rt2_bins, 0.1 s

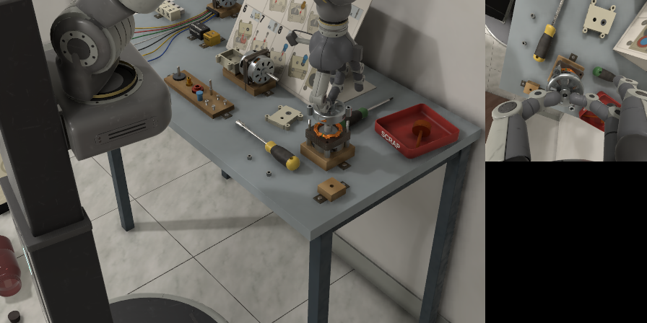R 542 -34 147, 0 0 -100, 84 54 0, 14, tips 0 -22 159, 30 94 176, 0 16 161, -30 94 176. Camera -217 -1133 1046, 34 70 -62, 88 -47 -4

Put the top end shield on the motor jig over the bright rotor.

0 128 128 126 128 128 128 254 128 128 128 128 128 128 128 128 128 128 128 128
